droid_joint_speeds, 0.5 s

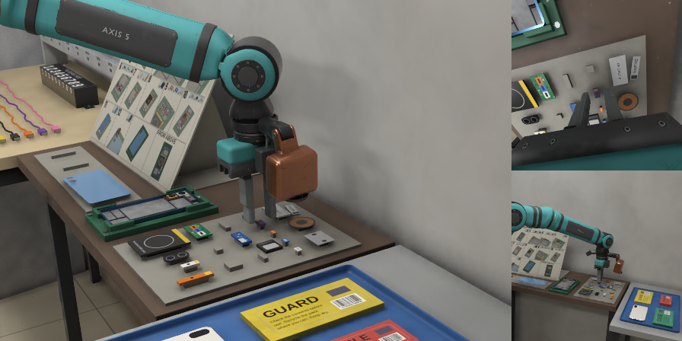R joints 51 16 93 0 71 56, 532 -575 33, 0 0 -100, 96 -28 0, 26. Camera -235 -1386 504, 64 68 -34, 71 -70 -6

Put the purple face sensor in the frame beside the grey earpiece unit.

[0.00, 0.00, 0.01, 0.00, -0.01, 0.00, 0.76]
